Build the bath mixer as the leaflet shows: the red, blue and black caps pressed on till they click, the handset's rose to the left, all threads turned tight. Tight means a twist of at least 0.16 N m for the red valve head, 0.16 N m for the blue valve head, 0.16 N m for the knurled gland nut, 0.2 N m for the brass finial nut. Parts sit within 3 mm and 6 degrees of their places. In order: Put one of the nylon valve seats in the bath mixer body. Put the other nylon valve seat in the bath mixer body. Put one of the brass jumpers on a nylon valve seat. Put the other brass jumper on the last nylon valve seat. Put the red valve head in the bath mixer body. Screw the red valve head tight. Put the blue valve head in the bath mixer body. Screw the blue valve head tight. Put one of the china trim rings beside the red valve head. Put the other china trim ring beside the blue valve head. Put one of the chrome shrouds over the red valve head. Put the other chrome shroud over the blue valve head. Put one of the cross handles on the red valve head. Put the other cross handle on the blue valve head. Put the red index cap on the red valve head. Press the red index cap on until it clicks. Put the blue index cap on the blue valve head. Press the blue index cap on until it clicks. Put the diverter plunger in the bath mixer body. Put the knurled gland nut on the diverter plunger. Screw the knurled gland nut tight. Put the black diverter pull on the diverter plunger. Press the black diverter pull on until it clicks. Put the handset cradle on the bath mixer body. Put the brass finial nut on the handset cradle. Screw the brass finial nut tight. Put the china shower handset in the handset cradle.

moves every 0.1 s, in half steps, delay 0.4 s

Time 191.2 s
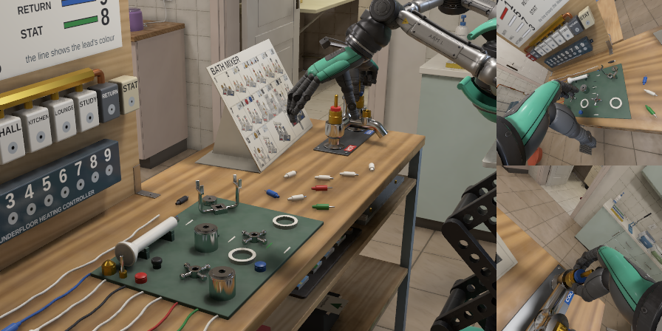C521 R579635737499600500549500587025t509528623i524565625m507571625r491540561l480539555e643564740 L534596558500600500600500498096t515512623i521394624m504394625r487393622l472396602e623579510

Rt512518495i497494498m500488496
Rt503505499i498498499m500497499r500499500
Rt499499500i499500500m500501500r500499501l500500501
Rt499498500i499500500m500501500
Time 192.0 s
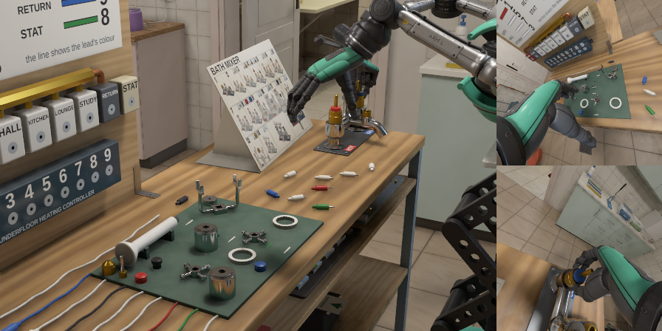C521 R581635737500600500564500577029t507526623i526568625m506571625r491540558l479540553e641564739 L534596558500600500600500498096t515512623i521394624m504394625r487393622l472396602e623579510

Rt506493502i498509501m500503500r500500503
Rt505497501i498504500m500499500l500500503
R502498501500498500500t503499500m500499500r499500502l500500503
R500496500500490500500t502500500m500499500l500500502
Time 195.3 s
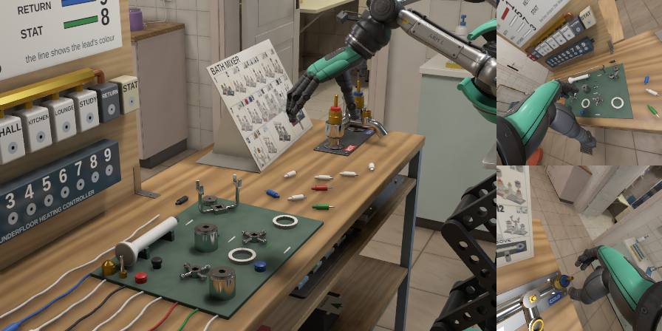C521 R578615732500600500483500599046t514516624i524577625m506577625r490540566l479539560e660554741 L532596553500600500600500498096t515512623i521394624m504394625r487393622l472396602e621579506

B500542501
B500546501
B499550500
B499553500
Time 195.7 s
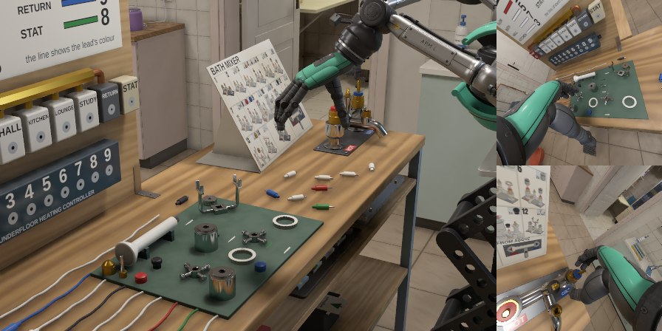C521 R571615718500600500483500599046t514516624i524577625m506577625r490540566l479539560e653554729 L525596539500600500600500498096t515512623i521394624m504394625r487393622l472396602e614579493

B499556500
B499557500
B499558500
B499559501
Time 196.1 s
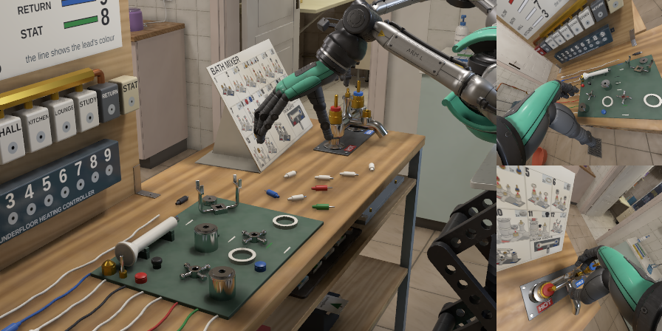C521 R561615702500600500483500599046t514516624i524577625m506577625r490540566l479539560e643554710 L515596522500600500600500498096t515512623i521394624m504394625r487393622l472396602e604579475

B499559501
B499558500
B499556500
B499554500
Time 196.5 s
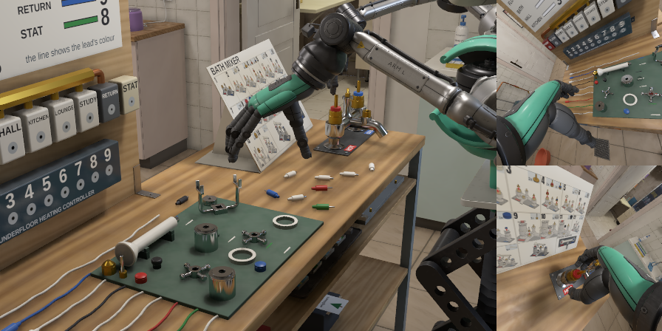C521 R548615676500600500483500599046t514516624i524577625m506577625r490540566l479539560e630554688 L502596497500600500600500498096t515512623i521394624m504394625r487393622l472396602e592579453

B500552501
B500550500
B499546500
B499542500
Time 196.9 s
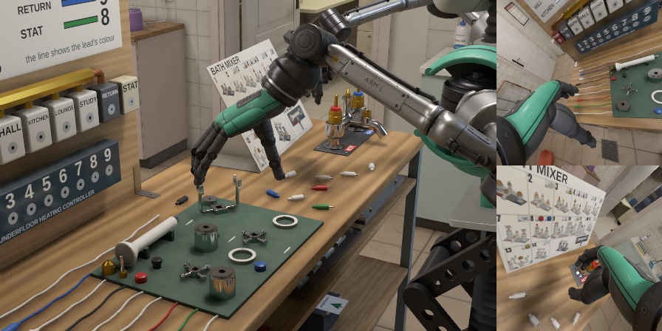C521 R537615657500600500483500599046t514516624i524577625m506577625r490540566l479539560e619554667 L492596478500600500600500498096t515512623i521394624m504394625r487393622l472396602e581579431

B500537501
B500532500
B499527500
B499522500
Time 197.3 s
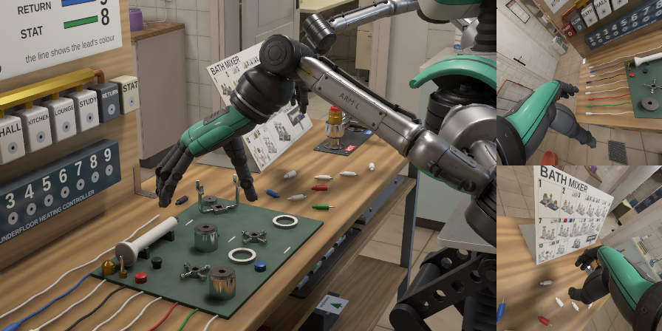C521 R527615639501600500483500599046t514516624i524577625m506577625r490540566l479539560e609554649 L482596460500600500600500498096t515512623i521394624m504394625r487393622l472396602e571579413

B500516500
B500510500
B500505500
hold
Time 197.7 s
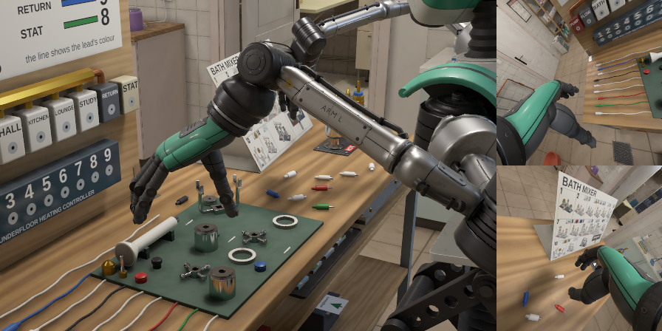C521 R522615629501600500483500598046t514516624i524577625m506577625r490540566l479539560e603554638 L476596449500600500600500498096t515512623i521394624m504394625r487393622l472396602e566579403

hold
hold
hold
hold
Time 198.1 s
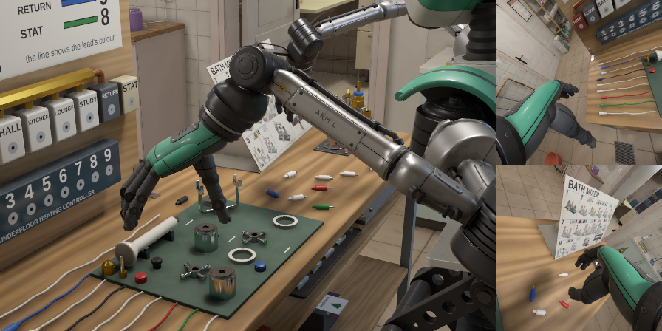C521 R520615627500600500483500598046t514516624i524577625m506577625r490540566l479539560e602554636 L475596447500600500600500498096t515512623i521394624m504394625r487393622l472396602e564579400

R495500481500492500500t501495500i500505500m500505500
R490500461500482500500t501491500i500508500m500508500
R482500437500472500500m500507500
R477498418500464500500
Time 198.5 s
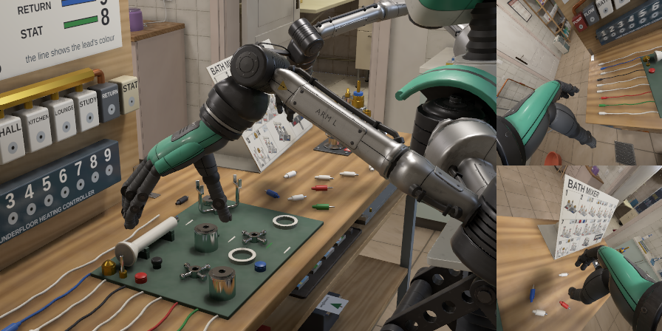C521 R520615627500600500483500598046t514516624i524577625m506577625r490540566l479539560e602554636 L475596447500600500600500498096t515512623i521394624m504394625r487393622l472396602e564579400

R474498403500458500500e468488483
R473500401500456500500e465486480
R472500398498454499500e465488480
R474500399498454499500e460492476
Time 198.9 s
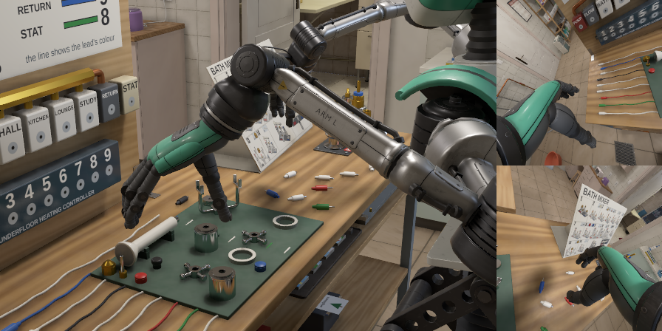C521 R516615612500600501460500592062t515508624i524585625m506585625r490540566l479539560e598553634 L475596447500600500600500498096t515512623i521394624m504394625r487393622l472396602e564579400

R474500399497456501500e460496476
R471500400497456501500e459496473
R471500400498456499500e458496470
R471498400500454500500e457498468
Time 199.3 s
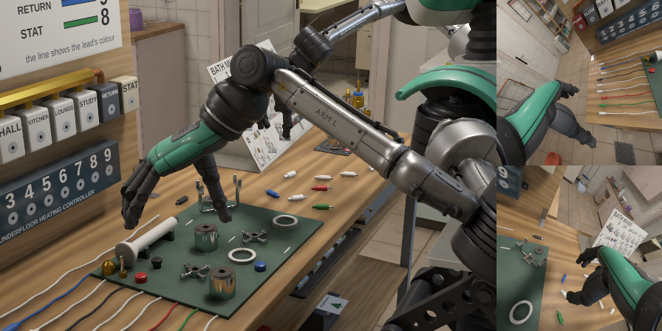C521 R511615592501600501435500576063t515508624i524585625m506585625r490540566l479539560e589551629 L475596447500600500600500498096t515512623i521394624m504394625r487393622l472396602e564579400

R474500399499454502500e458502466
R473500401497456501500e457506463
R473506401497456501500e458508464
R473512405497458501500
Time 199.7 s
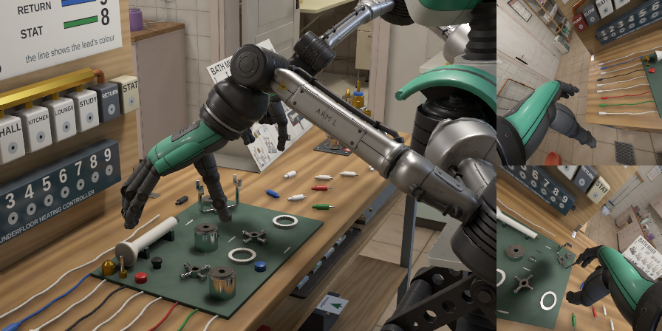C521 R504615568501600501411500546063t515508624i524585625m506585625r490540566l479539560e580550622 L475596447500600500600500498096t515512623i521394624m504394625r487393622l472396602e564579400

R476528415498462499500
R478544425500466500500
R484562444499474502500
R489574463497484501500e474536483
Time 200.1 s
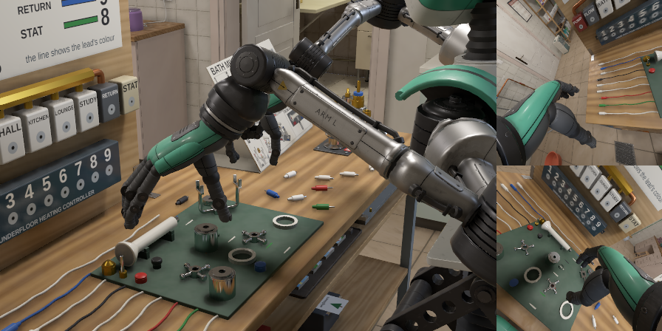C521 R499617549501600501402500520063t515508624i524585625m506585625r490540566l479539560e570551614 L475596447500600500600500498096t515512623i521394624m504394625r487393622l472396602e564579400

R495578481497490501500e480536486
R497576492e484536491
R498562499e488530493
R500542500
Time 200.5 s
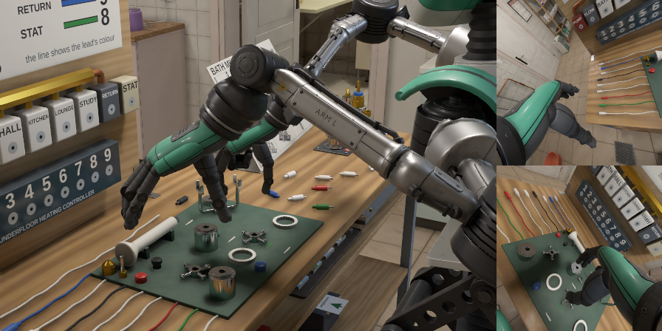C521 R495631535501600500400501499063t515508624i524585625m506585625r490540566l479539560e562559607 L475596447500600500600500498096t515512623i521394624m504394625r487393622l472396602e564579400

R502524501
R502508501
hold
hold
